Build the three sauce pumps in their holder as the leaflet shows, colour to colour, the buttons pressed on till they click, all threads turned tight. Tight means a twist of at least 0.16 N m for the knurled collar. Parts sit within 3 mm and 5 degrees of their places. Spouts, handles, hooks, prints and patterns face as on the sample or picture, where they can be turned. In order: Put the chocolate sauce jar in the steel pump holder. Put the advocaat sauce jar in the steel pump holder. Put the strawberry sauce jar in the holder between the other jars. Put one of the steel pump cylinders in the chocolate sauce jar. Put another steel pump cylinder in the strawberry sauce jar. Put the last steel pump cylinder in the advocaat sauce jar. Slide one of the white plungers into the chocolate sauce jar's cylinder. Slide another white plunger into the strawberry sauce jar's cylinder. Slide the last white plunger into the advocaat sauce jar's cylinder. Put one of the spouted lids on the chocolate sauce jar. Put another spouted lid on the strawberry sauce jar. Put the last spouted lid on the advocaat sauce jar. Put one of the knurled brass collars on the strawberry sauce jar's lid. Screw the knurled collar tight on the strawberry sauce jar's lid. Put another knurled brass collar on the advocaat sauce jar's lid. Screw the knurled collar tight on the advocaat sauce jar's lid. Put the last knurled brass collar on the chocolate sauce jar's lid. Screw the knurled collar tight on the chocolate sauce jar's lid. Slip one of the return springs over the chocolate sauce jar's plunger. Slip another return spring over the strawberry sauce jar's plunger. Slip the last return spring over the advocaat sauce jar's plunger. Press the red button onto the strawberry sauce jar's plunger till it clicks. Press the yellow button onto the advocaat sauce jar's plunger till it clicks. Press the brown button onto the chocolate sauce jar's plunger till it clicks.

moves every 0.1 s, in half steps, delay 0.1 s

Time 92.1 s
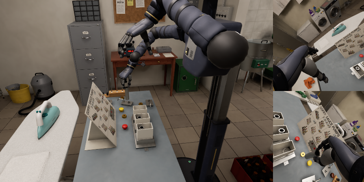C527 R480643536499600500428500431011t515528624i517565626m507545563r490543556l478542551e534564618 L499551429500600500599500512096t515512623i521394624m504394625r487393622l472396602e558533364

R568486428499484498500
R561500435499486498500
R550518450500490500500
R532524469500494500500t504523493
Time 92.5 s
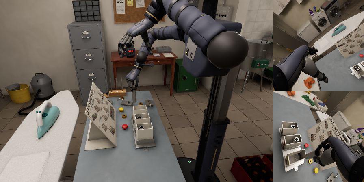C527 R493640521499600500436499423011t515528624i517565626m507545563r490543556l478542551e529567614 L499551428500600500599500512096t515512623i521394624m504394625r487393622l472396602e558533364

R514520489
R503512500
hold
hold
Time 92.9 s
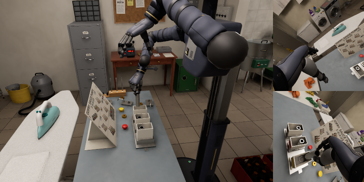C527 R498644517499600500439500421011t516529625i517565626m507545563r490543556l478542551e527571612 L499551429500600500599500512096t515512623i521394624m504394625r487393622l472396602e558533364

hold
R500500500
R498506501500498500500
R497516503
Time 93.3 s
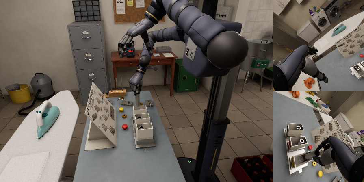C527 R497645517499600500438499421011t516529625i517565626m507545563r490543556l478542551e528571612 L499551429500600500599500512096t515512623i521394624m504394625r487393622l472396602e558533364

R500530503500500503500
R503542503501500507500
R505552503499500511500
R508558501497500513500
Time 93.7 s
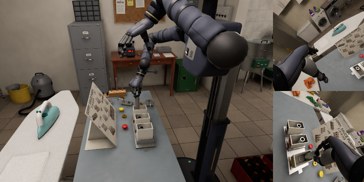C527 R497651518497600500439498421011t516529625i517565626m507545563r490543556l478542551e528575611 L499551429500600500599500512096t515512623i521394624m504394625r487393622l472396602e558533364

R511560501497500513500
R510558502497500513500
R507550502499500511500e518534493
R507538502499500508500t504522492
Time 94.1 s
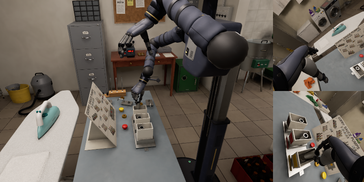C527 R499664518488599498440491421011t517529625i517565626m507545563r490543556l478542551e533585610 L499551429500600500599500512096t515512623i521394624m504394625r487393622l472396602e558533364

R506528501501500507500
R504522502499500506500
R503514500
R503510500
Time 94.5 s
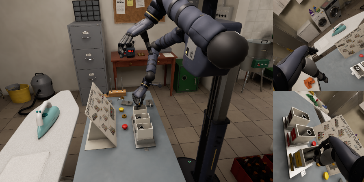C527 R499671518483598498440488421011t518529624i517565626m507545563r490543556l478542551e536589609 L499551429500600500599500512096t515512623i521394624m504394625r487393622l472396602e558533364

R503506500
R506502501
R507500499
R504500499500500497500t501522493
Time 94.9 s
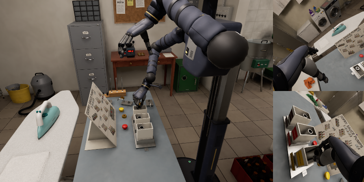C527 R500673518483598498440488421011t519529624i517565626m507545563r490543556l478542551e537591609 L499551429500600500599500512096t515512623i521394624m504394625r487393622l472396602e558533364

R493500498501500489500
R482502497503500482500
R478502495504500479500
R479502496504500479500
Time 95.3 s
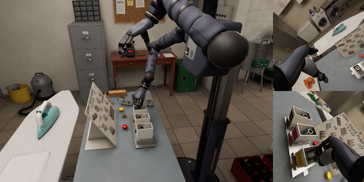C527 R499673518490599499440493421011t518529624i517565626m507545563r490543556l478542551e533589608 L499551429500600500599500512096t515512623i521394624m504394625r487393622l472396602e558533364

R487500497502500486500
hold
hold
R501498502
